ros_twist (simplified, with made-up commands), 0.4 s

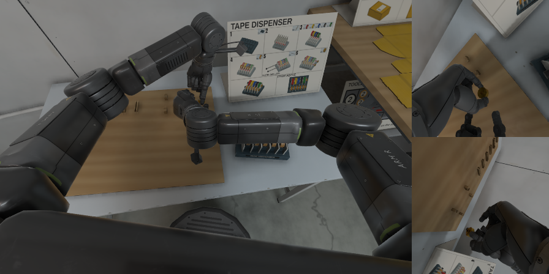R 465 91 155, 80 -29 -53, 25 96 -14, 31, tips 15 15 124, 15 79 125, 6 44 74, -10 40 66, -21 39 59. L 506 80 134, -59 4 -81, -79 -22 57, 11, tips 16 -29 124, 16 -65 125, 7 -45 63, -10 -42 56, -22 -41 52. Base. Head 7 58. Camera 79 10 621, 50 7 -87, 12 -99 0

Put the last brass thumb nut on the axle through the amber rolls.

right_twist: {linear: {x: 0.020, y: -0.006, z: -0.013}, angular: {x: 0.00, y: 0.00, z: 0.00}}
right_gripper: {position: 0.031}
right_thumb: {thumb_x: 0.000, thumb_y: 0.000, thumb_z: 0.000}
right_index: {index_x: 0.000, index_y: 0.000, index_z: 0.000}
right_middle: {middle_x: 0.000, middle_y: 0.000, middle_z: 0.000}
right_ring: {ring_x: 0.000, ring_y: 0.000, ring_z: 0.000}
right_little: {little_x: 0.000, little_y: 0.000, little_z: 0.000}
left_twist: {linear: {x: 0.000, y: -0.003, z: 0.001}, angular: {x: -0.01, y: -0.01, z: 0.00}}
left_gripper: {position: 0.000}
left_thumb: {thumb_x: 0.000, thumb_y: 0.000, thumb_z: 0.000}
left_index: {index_x: 0.000, index_y: 0.000, index_z: 0.000}
left_middle: {middle_x: 0.000, middle_y: 0.000, middle_z: 0.000}
left_ring: {ring_x: 0.000, ring_y: 0.000, ring_z: 0.000}
left_little: {little_x: 0.000, little_y: 0.000, little_z: 0.000}
cmd_vel: {linear: {x: 0.000, y: 0.000}, angular: {z: 0.000}}
head: {pan: 0.00, tilt: 0.00}
